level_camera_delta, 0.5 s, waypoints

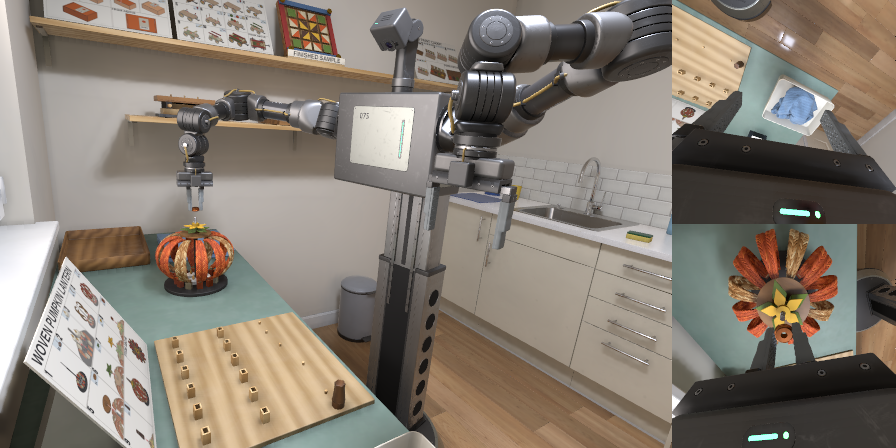R -459 309 1274, 0 100 0, 90 0 43, 23. L 217 155 598, 0 100 0, 70 0 -71, 110. Base. Camera 598, 2 25 97, 100 -7 0

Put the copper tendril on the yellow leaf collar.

R497517507500500500477 L500501499 B500500500
